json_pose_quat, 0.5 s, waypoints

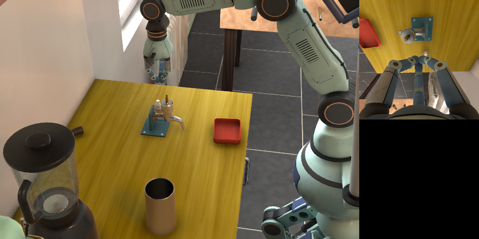R 524 -25 1080, -1 0 -100, 86 -50 -1, 0, tips 0 -9 147, 6 3 148, -6 2 147. Base. Camera 170 1170 1906, 18 -76 -63, -97 -22 -1
{"arm": {"position": [0.524, -0.025, 1.080], "rotation": [0.001, -0.867, -0.499, 0.006], "gripper": 0.000, "thumb": [0.000, -0.009, 0.147], "index": [0.006, 0.003, 0.148], "middle": [-0.006, 0.002, 0.147]}, "base": [0.000, 0.000, 0.000]}

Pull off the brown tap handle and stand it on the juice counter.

{"arm": {"position": [0.567, -0.005, 1.074], "rotation": [0.025, -0.941, -0.332, -0.068], "gripper": 0.039, "thumb": [0.000, -0.029, 0.146], "index": [0.029, 0.015, 0.147], "middle": [-0.028, 0.016, 0.146]}}
